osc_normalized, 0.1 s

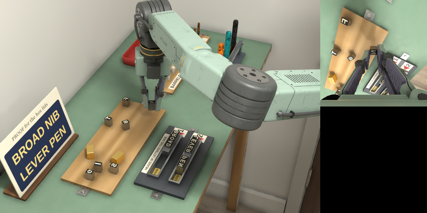R 659 -176 877, 2 0 -100, -100 5 -2, 16. Base. Camera 753 871 1685, -9 -78 -62, -99 10 1

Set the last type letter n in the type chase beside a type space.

[-0.010, 0.163, 0.002, 0.000, -0.018, -0.121, 0.78, 0.000, 0.000, 0.000]
